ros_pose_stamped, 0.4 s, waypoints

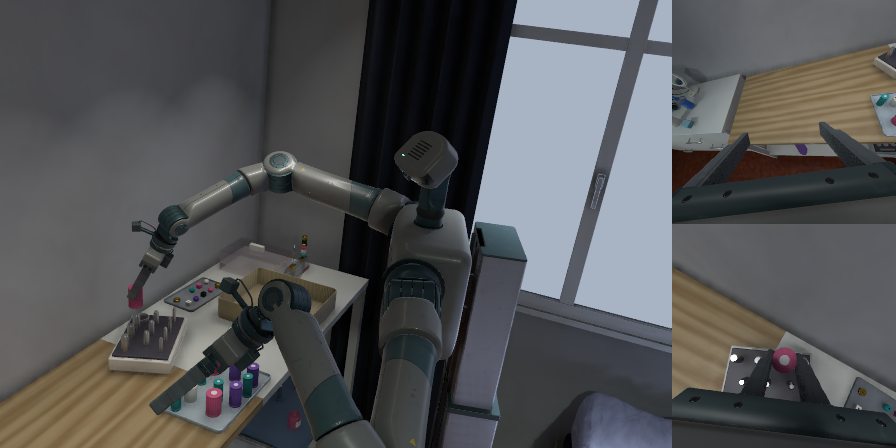R 844 -141 177, 44 5 -90, 12 -99 1, 38. L 469 491 371, 67 11 -73, -8 -97 -22, 128. Base. Camera 139 1345 1059, 9 -93 -36, -99 -14 10
right_pose: {position: {x: 0.8443, y: -0.1406, z: 0.1766}, orientation: {x: -0.972, y: -0.060, z: -0.226, w: 0.011}}
right_gripper: {position: 0.0384}
left_pose: {position: {x: 0.4690, y: 0.4910, z: 0.3705}, orientation: {x: -0.927, y: 0.078, z: -0.355, w: 0.088}}
left_gripper: {position: 0.1280}
base: {forward: 0.0000, left: 0.0000, turn_left: 0.000}

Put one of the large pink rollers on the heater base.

right_pose: {position: {x: 0.8445, y: -0.1398, z: 0.1383}, orientation: {x: -0.972, y: -0.061, z: -0.225, w: 0.011}}
right_gripper: {position: 0.0000}
left_pose: {position: {x: 0.4692, y: 0.4911, z: 0.3704}, orientation: {x: -0.927, y: 0.078, z: -0.355, w: 0.089}}
base: {forward: 0.0000, left: -0.0001, turn_left: 0.000}
